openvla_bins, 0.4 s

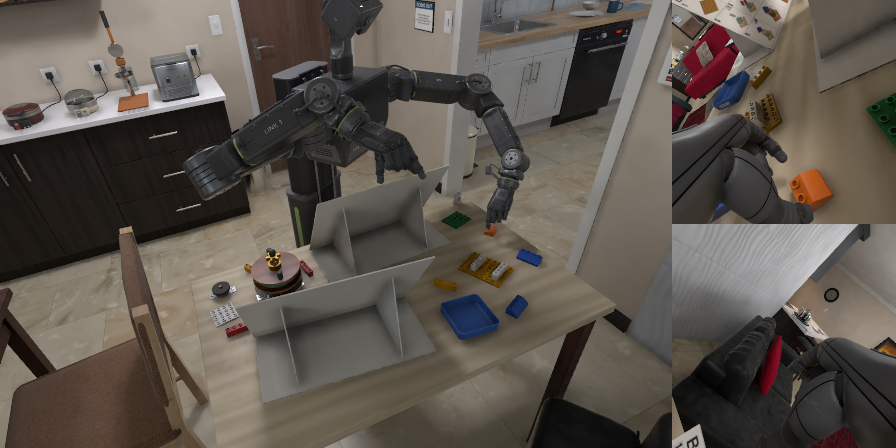R 121 -90 751, 35 86 37, 74 -1 -68, 55, tips 12 -7 104, 12 85 105, 5 36 62, -9 34 55, -18 33 50. L 504 -6 1283, 8 82 57, 61 -49 62, 29, tips 12 -10 105, 12 -68 105, 5 -37 62, -8 -34 56, -18 -33 50. Base. Camera 817, -8 -82 -57

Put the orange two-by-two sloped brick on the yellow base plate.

128 128 128 128 128 128 174 128 128 128 128 128 128 128 128 128 128 128 128 128 128 128 129 140 137 128 128 128 92 128 128 128 128 128 128 128 128 128 128 128 128 128 128 128 128 128 128
